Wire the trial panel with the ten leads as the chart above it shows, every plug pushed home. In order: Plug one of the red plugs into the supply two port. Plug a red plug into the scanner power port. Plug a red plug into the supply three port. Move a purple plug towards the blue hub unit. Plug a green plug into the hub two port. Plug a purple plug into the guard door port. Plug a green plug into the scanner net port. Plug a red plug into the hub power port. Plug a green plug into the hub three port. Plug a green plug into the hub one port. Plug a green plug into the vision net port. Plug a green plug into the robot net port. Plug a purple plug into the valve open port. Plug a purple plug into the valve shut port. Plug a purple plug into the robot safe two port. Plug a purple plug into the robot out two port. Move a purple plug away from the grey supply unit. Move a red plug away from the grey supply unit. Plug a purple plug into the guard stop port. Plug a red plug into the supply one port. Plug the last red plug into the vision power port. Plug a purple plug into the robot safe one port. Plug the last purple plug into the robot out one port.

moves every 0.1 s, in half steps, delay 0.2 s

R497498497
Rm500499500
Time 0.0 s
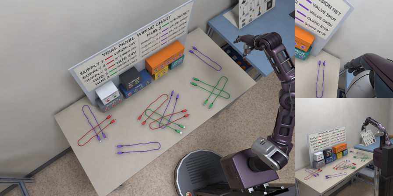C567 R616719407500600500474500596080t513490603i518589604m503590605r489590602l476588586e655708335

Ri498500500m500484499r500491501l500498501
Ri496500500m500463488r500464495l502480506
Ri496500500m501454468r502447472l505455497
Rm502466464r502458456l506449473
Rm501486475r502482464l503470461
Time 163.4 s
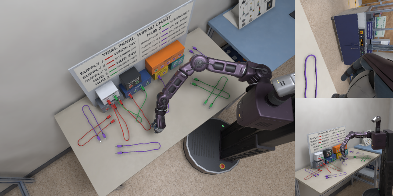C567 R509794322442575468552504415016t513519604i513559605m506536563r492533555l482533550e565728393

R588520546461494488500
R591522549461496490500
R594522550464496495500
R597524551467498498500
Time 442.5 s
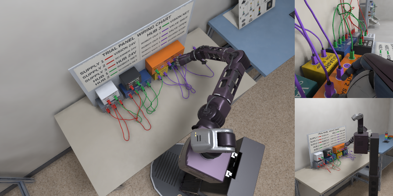C567 R549786435457569559424507436017t513519604i513560605m505537561r491534554l482533549e609708381

hold
hold
hold
hold
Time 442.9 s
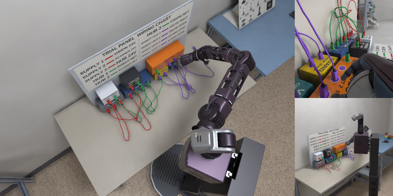C567 R550784433457569558424507436016t513519604i513560605m505536562r491534555l482533550e610708380

B499498499
B497492496
B494484492
B491475488
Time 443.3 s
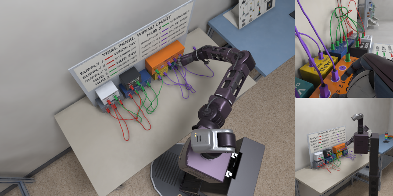C567 R551784433457569558424507436016t513519604i513560605m505536562r491534555l482533550e611708380

B487467485
B484460481
B482454478
B481449476
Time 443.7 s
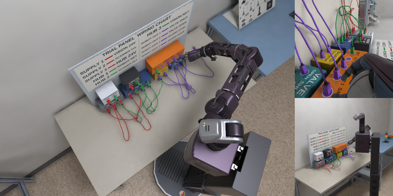C567 R565784442459569560421507439016t513519604i513560605m505536562r491534556l482533550e621708386

B479446474
R499498498 B478444473
B477443473
B478444474
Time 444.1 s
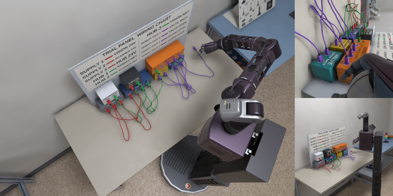C567 R595784458463569563417507444016t513519604i513560605m505536562r491534556l482533550e645708397

B479446474
B481450476
B482456479
B485462482
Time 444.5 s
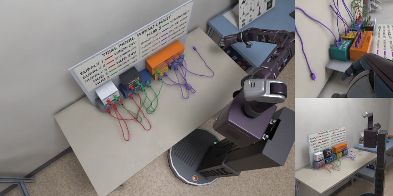C567 R628784472468569565413507451016t513519604i513560605m505536562r491534555l482533550e673707407

B488468485
B491476488
B494485492
hold
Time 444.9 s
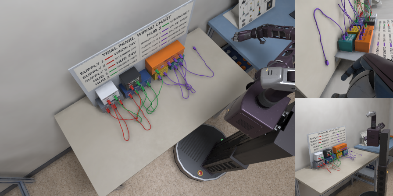C567 R651784480472569567411506456016t513519604i513560605m505536562r491534556l482533550e697707413

hold
hold
R483508500 B500500500
R469520504
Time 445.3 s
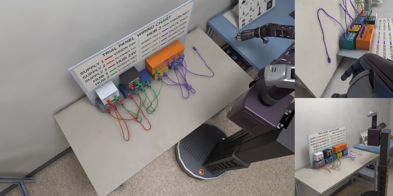C567 R653784480472569567410507456016t513519604i513560605m505536562r491534556l482533550e699707414

R439536505499498503500
R413548503500496504500
R395556502
R389558502502496504500
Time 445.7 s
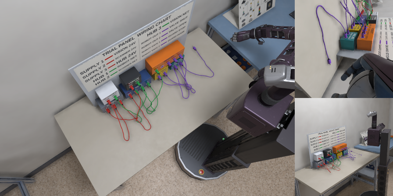C567 R645789481471569567411505455016t513519604i513560605m505536562r491534556l482533550e696710417

R391560503
R392560505500496504500
R393560503
R393558503500496504500
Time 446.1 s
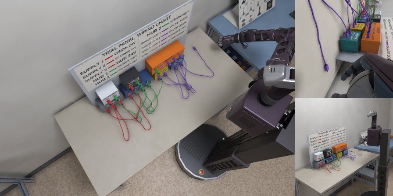C567 R622802482467568566412503453016t513519604i513560605m505536562r491534556l482533550e683723427

R397558501
R402554503502498504500
R423542501501498502500
R446528500
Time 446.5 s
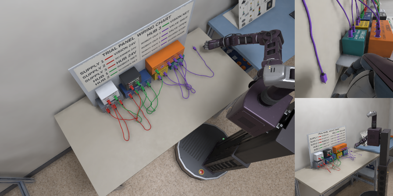C567 R603812482464567565413501451016t513519604i513560605m505536562r491534556l482533550e672732431

R474512500
R490504497
hold
hold
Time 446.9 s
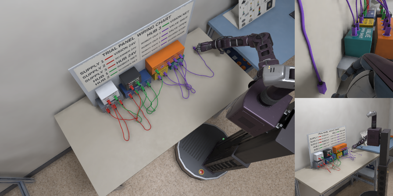C567 R594818483463567565413500450016t513519604i513560605m505536562r491534556l482533550e662740433

hold
hold
R504498498
hold
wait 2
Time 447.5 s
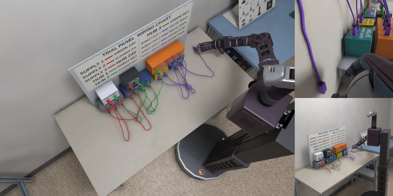C567 R594817483463567565413501450016t513519604i513560605m505536562r491534556l482533550e662740433

R495506504
R489516511
R480532519500498500500
R473540524
R476542521
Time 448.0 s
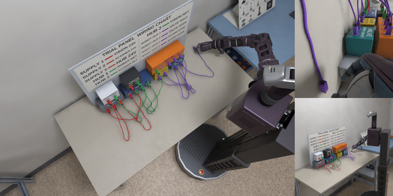C567 R594819484463567565413501450016t513519604i513560605m505536562r491534556l482533550e660741433

R486534512
R495524504
R498514501
hold
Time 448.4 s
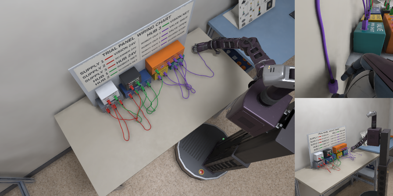C567 R590827488463567564414500449016t513519604i513560605m505536562r491534556l482533550e648749431

hold
hold
Rt500505500i500497500
hold
Ri500497500
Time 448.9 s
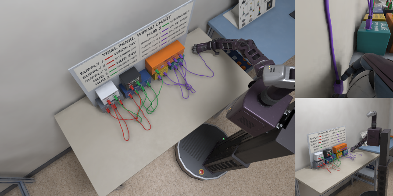C567 R589829489463567564414500450016t513519604i513560605m505536562r491534556l482533550e645752430

Rt500504500i500496500
hold
Rt500503500i500496500
Rt499504500i500496500
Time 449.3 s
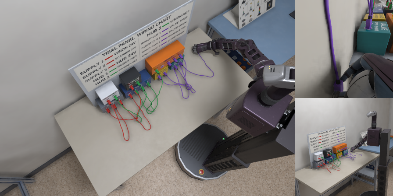C567 R589829489463567564414500450009t513524604i513556605m505536562r491534556l482533550e645752430

hold
Rt499504500i500496500
Rt500502499i500498499
Rt501506498i501493498m500500499r500500498l501500499
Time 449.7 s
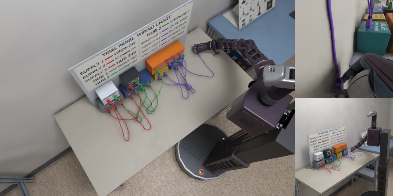C567 R589829489463567564414500450004t513528605i513553605m505536562r491534556l482533550e645752430

Rt502511496i502489496m500500497l501500498
Rr500500497
Rt501511496m500500497l501500498
Rm500500497r500500498l500500498
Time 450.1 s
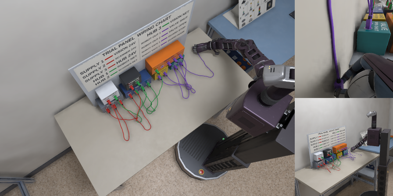C567 R589829489463567564414500450002t513529604i513551605m506536560r491534554l482533548e645752430

Rr500500498l500500498
Rm500500497r500500498l500500498
hold
R499492498m500500498r500500498l500501498
R501482497
